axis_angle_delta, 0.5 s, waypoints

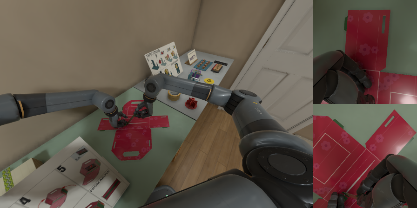R 518 -19 100, 13 82 -55, -15 -53 -83, 0, tips 17 40 123, 24 53 125, 6 53 124, -14 43 56. L 553 63 27, 34 -61 -71, 36 -62 70, 11, tips 17 -32 123, 25 -61 124, 6 -59 124, -13 -40 67. Base. Head -16 46. Camera 125 -22 565, 67 -19 -72, -28 -96 0

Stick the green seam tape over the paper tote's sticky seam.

right position: -0.5 -3.8 -4.8; rotation: -0.95 0.24 -0.17 7.4; thumb: 0.0 0.7 -0.2; index: 0.0 -0.4 -0.1; middle: 0.0 -0.3 -0.2; ring: 0.0 0.0 0.0
left position: -0.1 0.1 -0.9; rotation: -0.55 -0.84 -0.01 0.2; gripper: 2.3; thumb: 0.0 0.0 0.0; index: 0.0 0.0 0.0; middle: 0.0 -2.4 0.5; ring: 0.0 0.0 0.0
base: 0.0 0.0 0.0
